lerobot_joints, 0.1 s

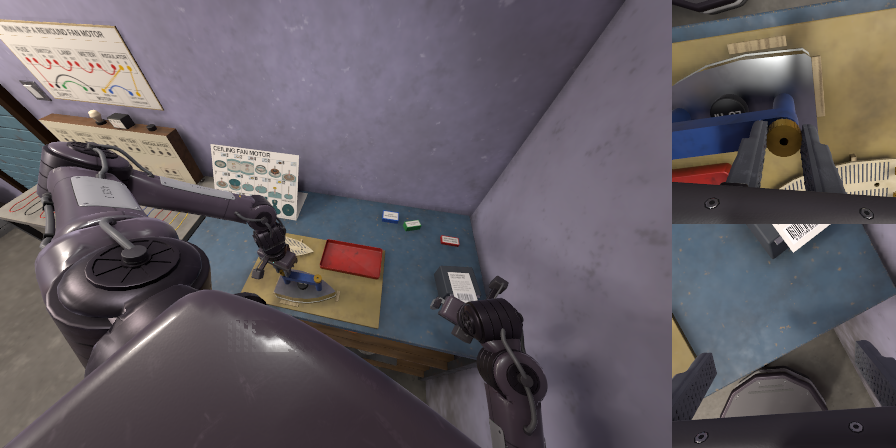R joints -5 11 -23 119 -14 -92 40, 433 -101 237, 34 0 -94, 0 -100 0, 110. L joints 66 85 -109 111 -49 -17 121, 297 400 141, 0 0 -100, -18 98 0, 26. Torso joints 930. Head 36 51. Camera 116 48 835, 51 37 -78, 59 -81 0
{"right_j1.pos": -5.2, "right_j2.pos": 11.2, "right_j3.pos": -23.4, "right_j4.pos": 119.3, "right_j5.pos": -14.4, "right_j6.pos": -92.0, "right_j7.pos": 40.1, "right_grip.pos": 100, "left_j1.pos": 66.3, "left_j2.pos": 85.0, "left_j3.pos": -109.4, "left_j4.pos": 111.0, "left_j5.pos": -49.2, "left_j6.pos": -16.6, "left_j7.pos": 120.9, "left_grip.pos": 23, "t1.pos": 930.1, "pan.pos": 36.0, "tilt.pos": 51.0}

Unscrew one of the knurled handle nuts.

{"right_j1.pos": -5.2, "right_j2.pos": 11.2, "right_j3.pos": -23.5, "right_j4.pos": 119.3, "right_j5.pos": -14.4, "right_j6.pos": -92.0, "right_j7.pos": 40.2, "right_grip.pos": 100, "left_j1.pos": 64.0, "left_j2.pos": 85.5, "left_j3.pos": -107.3, "left_j4.pos": 111.2, "left_j5.pos": -48.8, "left_j6.pos": -16.5, "left_j7.pos": 147.9, "left_grip.pos": 0, "t1.pos": 930.1, "pan.pos": 35.9, "tilt.pos": 51.1}
